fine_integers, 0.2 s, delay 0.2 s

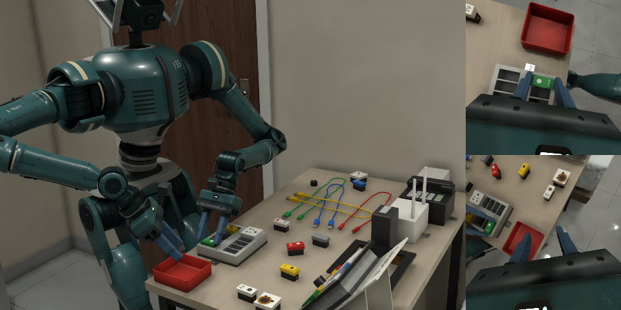R 402 -205 127, 37 44 -82, 76 -65 -1, 50. L 310 -30 52, 12 -56 -82, -98 -19 -1, 43. Base. Camera 1262 -824 691, -69 65 -32, 70 71 -6
40195,-20516,12650,-25139,-11620,-7903,4999,31017,-3046,5151,20724,-17067,6577,4350,0,0,0

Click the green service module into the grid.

40252,-20522,12702,-25139,-11618,-7899,4999,30932,-3085,4968,20884,-17134,6252,3406,-8,6,2
